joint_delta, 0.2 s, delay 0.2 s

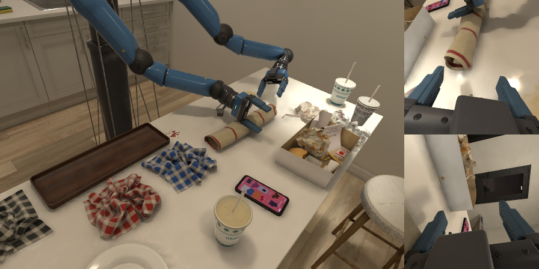R joints -40 31 50 -90 -40 5, 709 120 1017, 99 -1 -11, 11 0 99, 93. L joints 36 40 45 56 -104 -135, 595 375 983, 24 -82 -52, -91 0 -42, 94. Torso joints 753. Base. Camera 1044 -642 1560, -49 61 -63, 73 68 9

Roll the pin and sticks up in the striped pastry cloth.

R505513474476503525501 L500502496500501499500 B500500500
